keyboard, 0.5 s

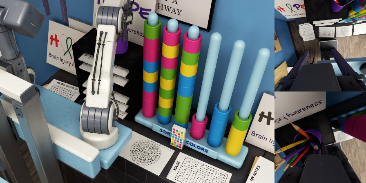R -61 934 1303, -3 100 4, 56 5 -82, 5. L -327 752 1207, 0 100 0, 86 0 -52, 80. Camera 1427, 0 70 71, 100 0 0

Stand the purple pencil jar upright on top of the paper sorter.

R> d1 f9 w2 x5
